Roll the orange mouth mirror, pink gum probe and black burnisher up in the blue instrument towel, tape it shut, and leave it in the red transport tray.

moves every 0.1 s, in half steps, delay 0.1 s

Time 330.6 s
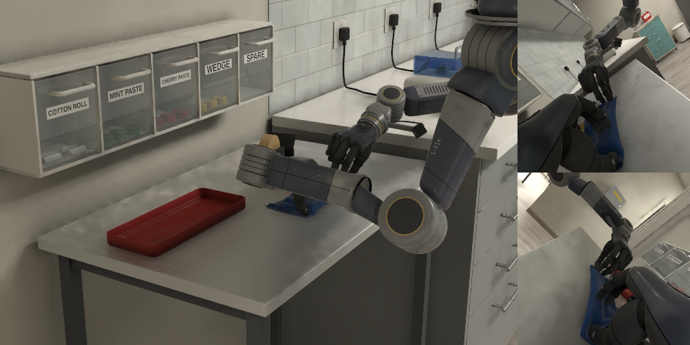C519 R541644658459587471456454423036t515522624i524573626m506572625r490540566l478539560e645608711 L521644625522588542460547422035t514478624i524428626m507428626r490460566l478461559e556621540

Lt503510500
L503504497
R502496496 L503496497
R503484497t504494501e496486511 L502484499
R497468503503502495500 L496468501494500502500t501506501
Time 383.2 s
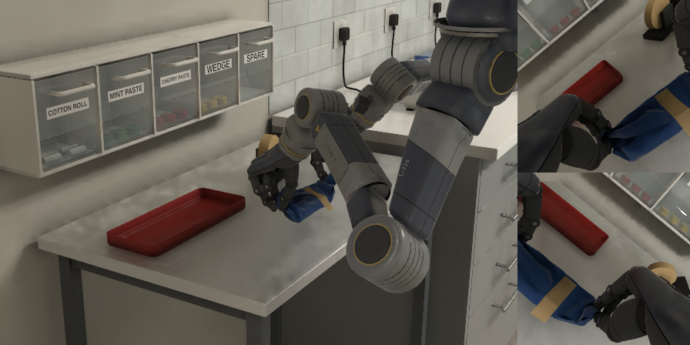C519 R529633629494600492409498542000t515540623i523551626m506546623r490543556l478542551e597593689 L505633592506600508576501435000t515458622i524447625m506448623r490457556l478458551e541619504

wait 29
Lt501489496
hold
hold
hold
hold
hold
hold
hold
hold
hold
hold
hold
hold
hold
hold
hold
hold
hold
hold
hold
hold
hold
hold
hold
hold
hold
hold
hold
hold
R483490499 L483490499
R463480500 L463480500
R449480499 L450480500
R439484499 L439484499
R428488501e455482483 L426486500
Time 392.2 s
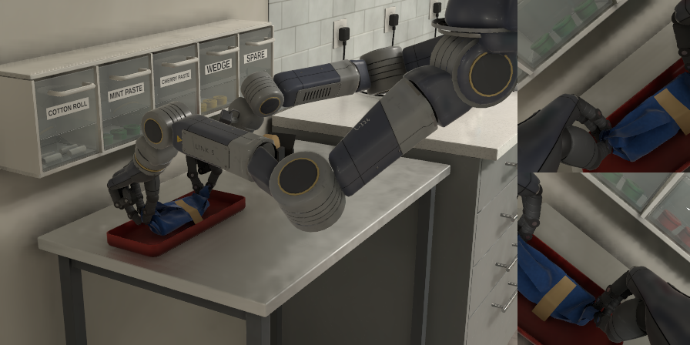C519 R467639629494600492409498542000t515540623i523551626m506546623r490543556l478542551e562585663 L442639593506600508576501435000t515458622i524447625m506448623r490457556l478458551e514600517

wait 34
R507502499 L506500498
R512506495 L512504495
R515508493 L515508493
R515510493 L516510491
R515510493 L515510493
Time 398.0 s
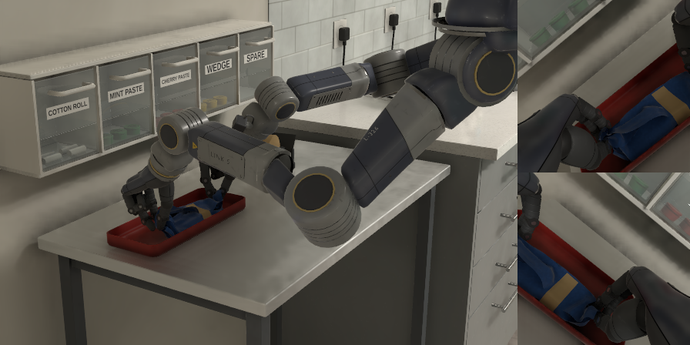C519 R474641625494600492409498542000t515540623i523551626m506546623r490543556l478542551e565587666 L449640588505600508576501435000t515458622i524447625m506448623r490457556l478458551e519604511

R512500495 L512498495
R507502496 L507500496
hold
hold
R503498500 L503498500
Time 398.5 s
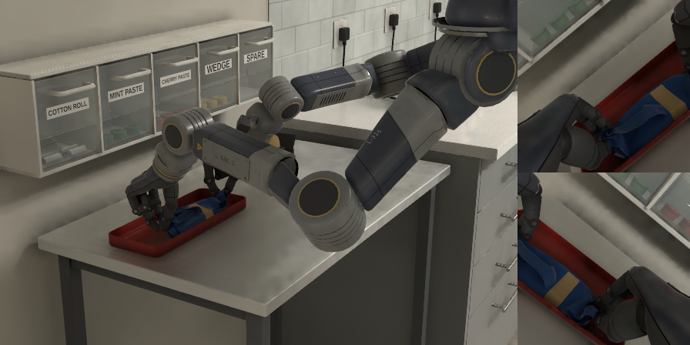C519 R476641624494600492409498542000t515540623i523551626m506546623r490543556l478542551e565587666 L451640587506600508576501435000t515458622i524447625m506448623r490457556l478458551e521605510

hold
hold
hold
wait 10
R498498504 L498498504
R494498508 L492498509
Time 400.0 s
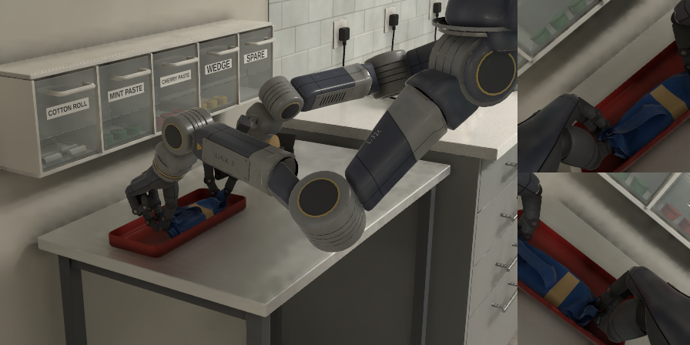C519 R476640624494600492409498542000t515540623i523551626m506546623r490543556l478542551e565587666 L451640587506600508576501435000t515458622i524447625m506448623r490457556l478458551e521605510

R488502510 L486502512
R485506513 L485506513
R486510512500500503500 L486510512
R488512510 L488512510
R491514508 L491512508501500502500
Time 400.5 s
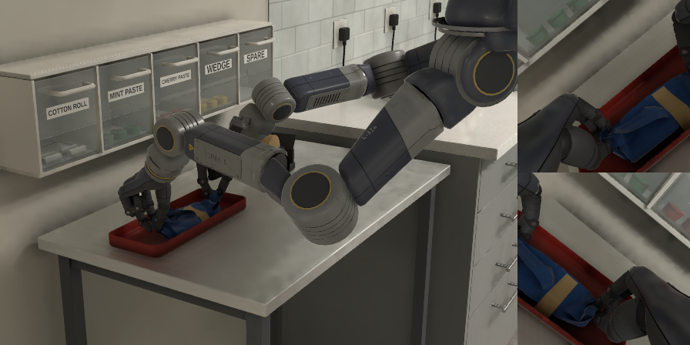C519 R472642626494599492409498542000t515540623i523551626m506546623r490543556l478542551e565588665 L447642590506600508576501435000t515458622i524447625m506448623r490457556l478458551e518604513

R494512505 L495510507
R500508503 L500506503
R501502502500500500500
hold
R503498500
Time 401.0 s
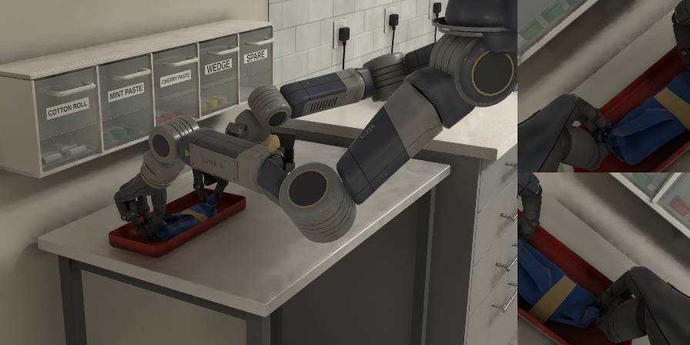C519 R470645627494599492409498542000t515540623i523551626m506546623r490543556l478542551e564588664 L445645591505600508576501435000t515458622i524447625m506448623r490457556l478458551e518604515

Ri498490496
Rt501505498i500498499m500504500r500499502l500499501 Lt501498499i499500499m500497500r500501502l500501501
Rt500490501i501515502m501518502r500497504l501498505 Lt500512502i500488501m501486502r500501504l500501502
Rt500480501i501521500m501523502r500498508l501497506 Lt500522502i500481501m501478502r499501506l501502507
Rt500478501i501522499m500521501r500499505l501498506 Lt499523502i500480500m500481501r500501505l500502505
Ri499514498m500514500l500499504 Lt500514501i500488500m500489500r500500502l500501503
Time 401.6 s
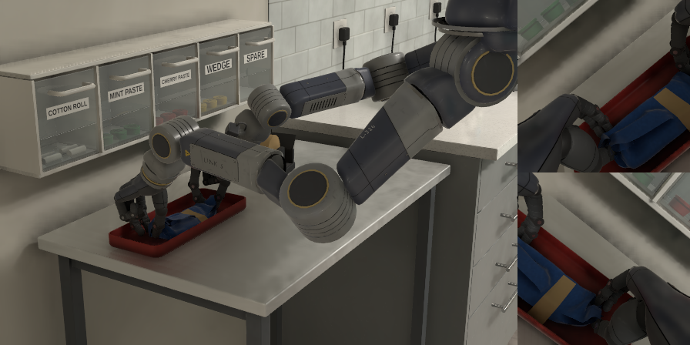C519 R470645627494599492409498542023t515528624i524566626m506565625r490540562l479539556e564588664 L445645591505600508576501435025t515472624i524433626m507431625r490459561l479460555e518604515

Rt500494500r500500502 Lr500500502l500500502
Ri499502500r500500502l500500502 Lr500500502
Rr500500502
Rr500500502 Lr500500502l500500501
hold
R504498502 Lr500501501
R505498503 L500498497r500501501l501501501
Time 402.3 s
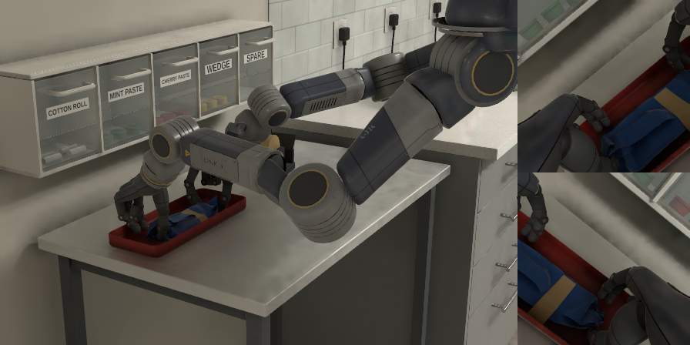C519 R470645627494599492409498542043t515518624i523575625m506575625r490540566l478539560e564588664 L445645591505600508576501435042t515482625i524425625m506425625r490459565l478460559e518604515

R507496505 L499496496
R506496508 L499494496
R506494508 L498494494
R508490509 L499490493
R508480506e501488510 L499480493
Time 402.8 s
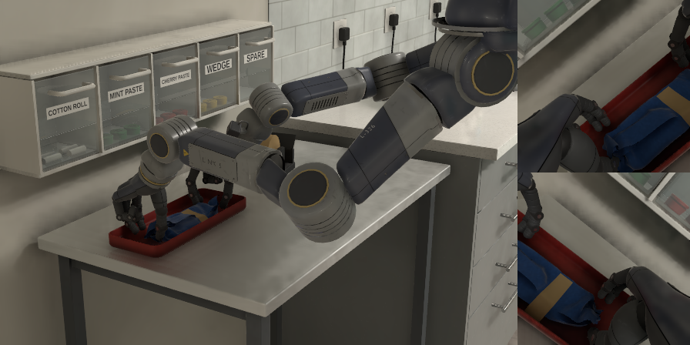C519 R471644629494599492409498542043t515518624i523575625m506575625r490540566l478539560e565589665 L444644589505600508576501435042t515482625i524425625m506425625r490460566l479461560e518603515

R508472504e499484511 L500470494
R510460502e498484510 L503460495
R510452499e498482510 L508454494
R509452498e496480508 L509452495
R509460498 L509458495
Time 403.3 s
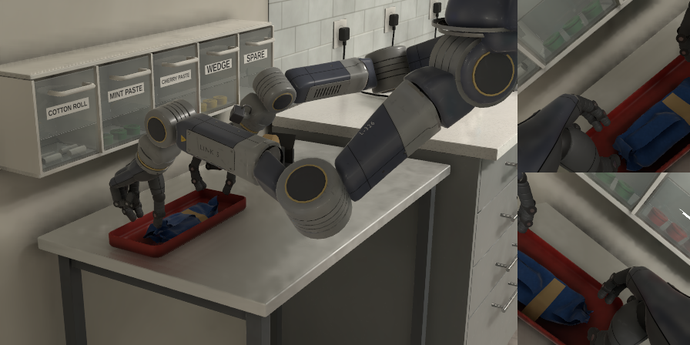C519 R472636630493599492409497542043t515518624i523575625m506575625r490541566l478539560e566585668 L444636588505600508576502435042t515482625i524425625m506425625r490460566l479461560e516601513

R507476499 L507474499
R506492500
R503498500
hold
R500498497t500496500i500505500m500505500 L503496495
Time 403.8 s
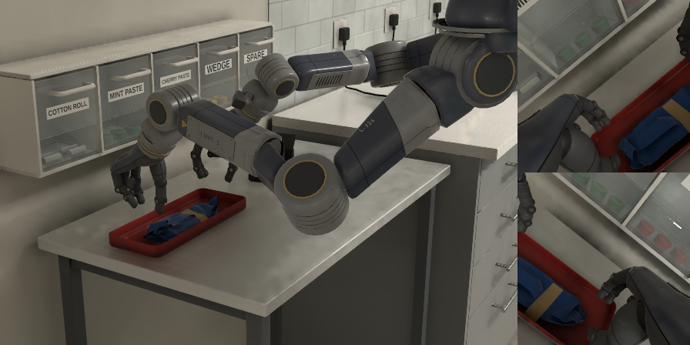C519 R473630629494599492409498542043t515518624i523575625m506575625r490541566l478539560e565583669 L445630587505600508576502435042t515482625i524425625m506425625r490460566l479461560e515599512

R497496484503504497500t500487500i500513500m500513500 L504482473e501490483
R492496472506508495500t500480500i500520500m500520500 L504466449
R489496465506510495500 L507460437500502500500
R487496463506510495500t500491500 L510462434498504501500
R487498466506510495500 L517466436497506503500
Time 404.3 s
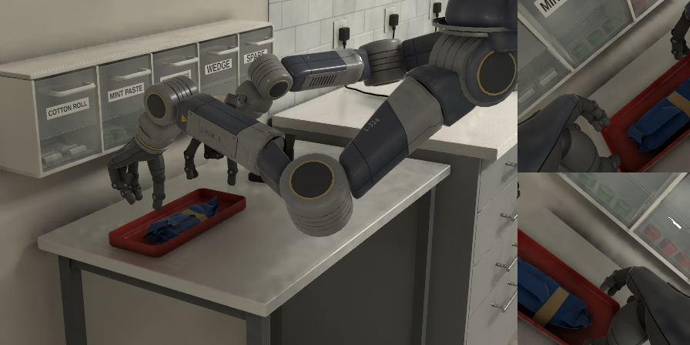C519 R471630624496600495411499546079t515500624i523594625m506594625r490541566l478539560e560580663 L445625578505600508575502434042t515482625i524425625m506425625r490460566l479461560e517598506

R490504469505508496500 L521470438496508501500
R491508471503506497500 L525474437496512501500
R491510474503504497500 L531476437495514504500e523494459
R492514475 L532478436495514504500
R492518475 L532478436494514502500
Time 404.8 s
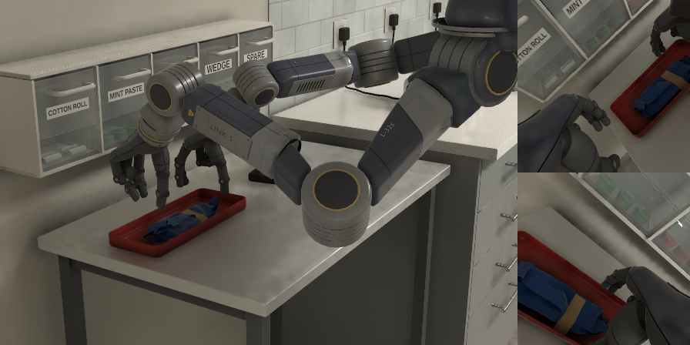C519 R468632616501600500415501552084t515497624i523596625m506596625r490541566l478539560e554579650 L451617560503600505569501428042t515482625i524425625m506425625r490460566l479461560e523597495

R492522478 L531478437494514502500
R493520482 L529480441495512504500
R497510490 L520488465497508503500
R502502496 L509494489
hold
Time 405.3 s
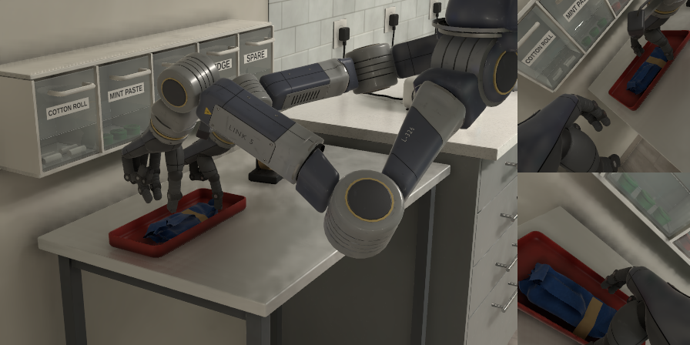C519 R465637610501600500415501552084t515497624i523596625m506596625r490541566l478539560e552580643 L458612544500600500560500420042t515482625i524425625m506425625r490460566l479461560e530597487

hold
hold
hold
R504512502501502502500
R504528502
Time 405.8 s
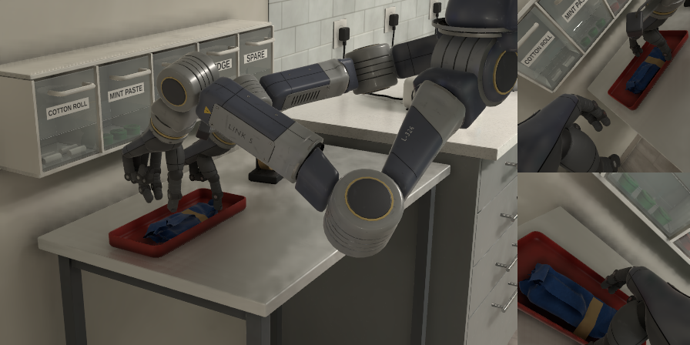C519 R465637610501600500415501552084t515497624i523596625m506596625r490541566l478539560e552580643 L458612544500600500560500420042t515482625i524425625m506425625r490460566l479461560e530597487

R504532502e502508493
R504526502
R503518500498500501500
R503512500
R503506500
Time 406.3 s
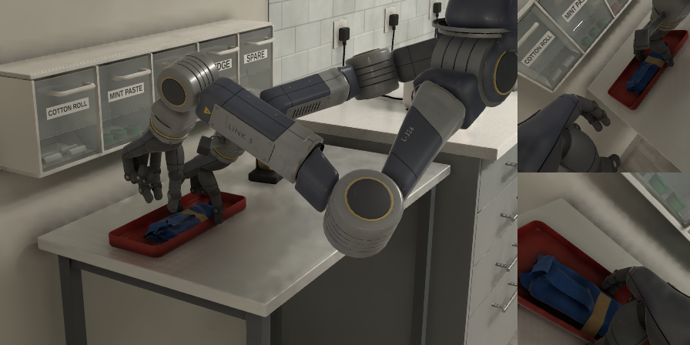C519 R465644610500600500415500553084t515497624i523596625m506596625r490541566l478539560e553583642 L457612544500600500560500420042t515482625i524425625m506425625r490460566l479461560e530597487

hold
hold
hold
R506498500t500509500i500491500m500491500
R507498499t500512500i500487500m500488500
R507498499502498499500t500512500i500488500m500488500
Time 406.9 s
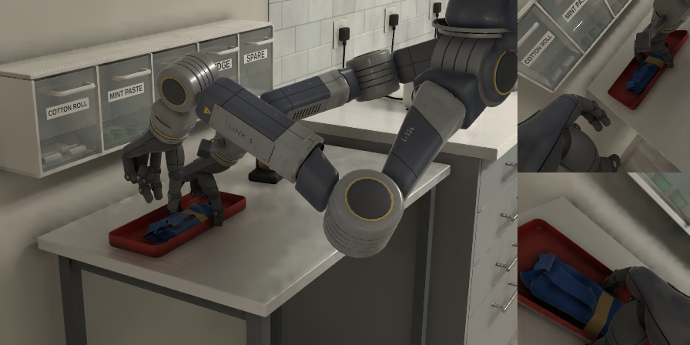C519 R465645610500600500415500553080t515499624i523594625m506594625r490540566l478539560e553583641 L458612544500600500560500420042t515482625i524425625m506425625r490460566l479461560e530597487

R507498499t500501500i500499500m500499500
R507498499500500500500t500506500i500498500m500497500r500500499l500500499
R509498498t500511500i500495500m500495500r500500497l501500497
R509498498t501513499i500493500m500493499
R507498499t501511499i500493500m500494499r500500497l501501497
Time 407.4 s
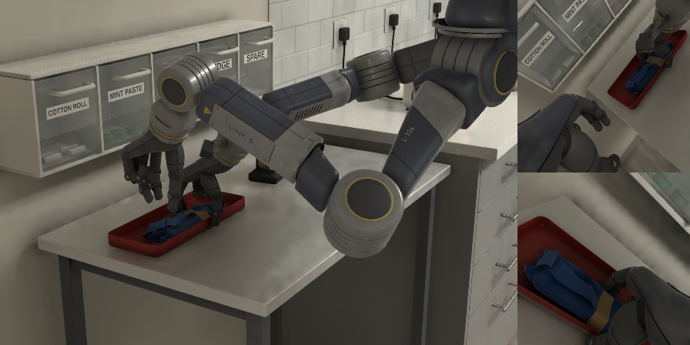C519 R467645609500600500415500552057t515511625i523583625m506583625r490540565l478539559e553583642 L458612544500600500560500420042t515482625i524425625m506425625r490460566l479461560e530597487

R507498499t500498500i500499500m500500501r500500502l500500502
R506498498i500501500m500501501r500500502l500500502
Rt499494500i500502500
Rt500498500r500500501l500500501
Rr500500501
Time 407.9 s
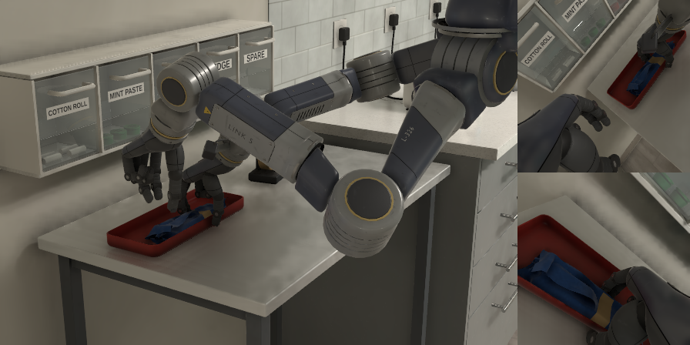C519 R467645609500600500415500552051t515514624i524580625m506580626r490540565l479539559e553584642 L458612544500600500560500420042t515482625i524425625m506425625r490460566l479461560e530597487

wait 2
Rt500492500i500508500m500508500
R503498503t500488500i500512500m500512500
R501498504
R500498503498500501500
R500496503
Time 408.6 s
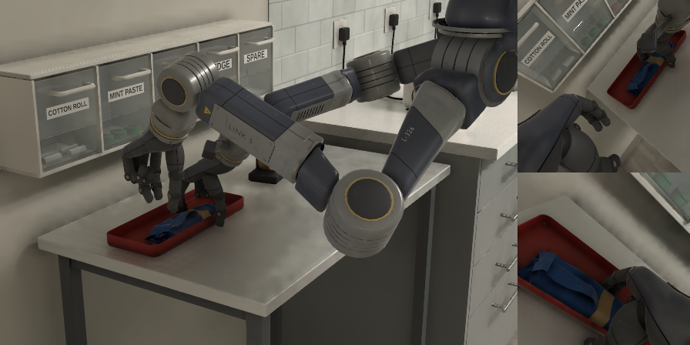C519 R467645609500600500415500552073t515503624i524591626m506591626r490540566l479539559e553584642 L458612544500600500560500420042t515482625i524425625m506425625r490460566l479461560e530597487

R501492502
R501472502
R504454502
R507448502
R513448502e496476514
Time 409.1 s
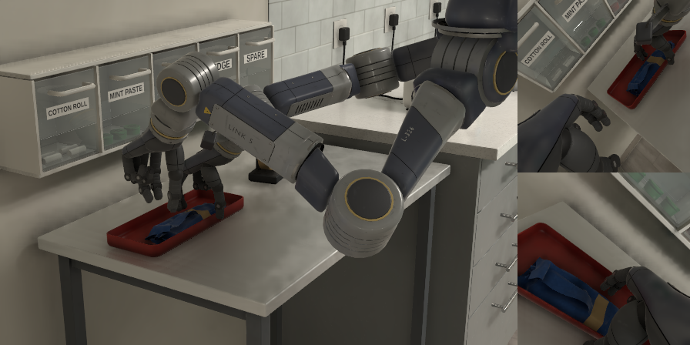C519 R467640609500600500415500553076t515501624i524592625m506592626r490540566l479539559e553582644 L457612544500600500560500420042t515482625i524425625m506425625r490460566l479461560e530597487

R532450513e504480536
R552454524e514488556
R568460531
R578466533
R582470535
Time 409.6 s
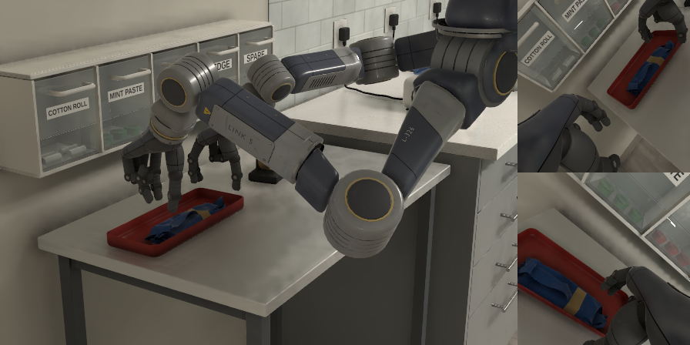C519 R477627613499600500415500552076t515501624i524592625m506592626r490540566l479539559e556578656 L458612544500600500560500420042t515482625i524425625m506425625r490460566l479461560e530597487

R582470535
R582470535e538498557
R582470535e538492554
R581468536
R575472533
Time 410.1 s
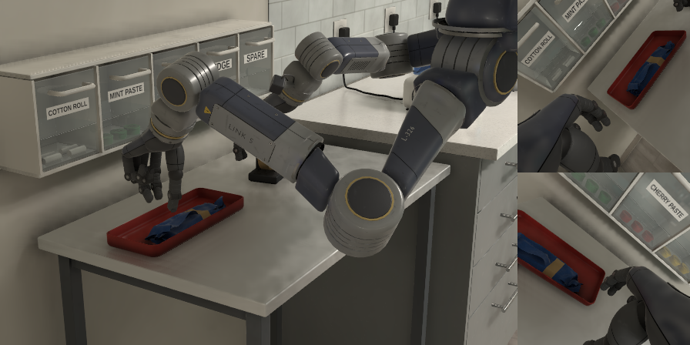C519 R498619623499600500415499553076t515501624i524592625m506592626r490540566l479539559e567578673 L458612544500600500560500420042t515482625i524425625m506425625r490460566l479461560e530597487

R549482521
hold
hold
hold
hold
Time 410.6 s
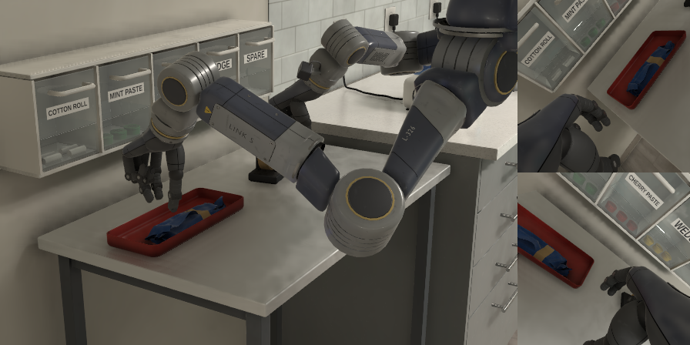C519 R509615628500600500415500553076t515501624i524592625m506592626r490540566l479539559e573579679 L458612544500600500560500420042t515482625i524425625m506425625r490460566l479461560e530597487

L504498502
hold
hold
hold
hold
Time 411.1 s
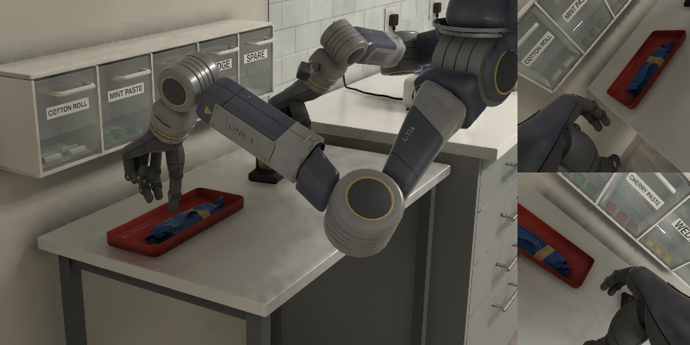C519 R509615628500600500415500552076t515501624i524592625m506592626r490540566l479539559e573579679 L458612544500600500560500420042t515482625i524425625m506425625r490460566l479461560e530597487

hold
hold
hold
hold
hold
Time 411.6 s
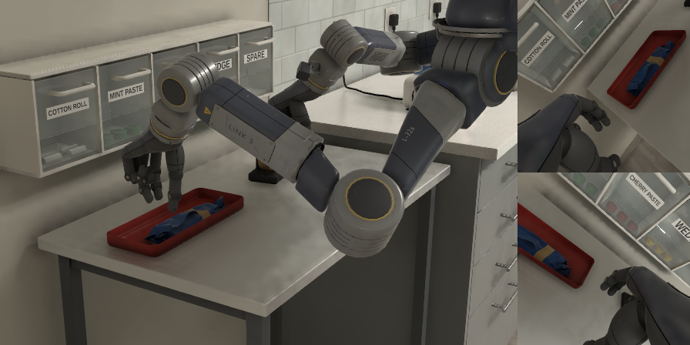C519 R508615627500600500415500552076t515501624i524592625m506592626r490540566l479539559e573579679 L458612544500600500560500420042t515482625i524425625m506425625r490460566l479461560e530597487

done
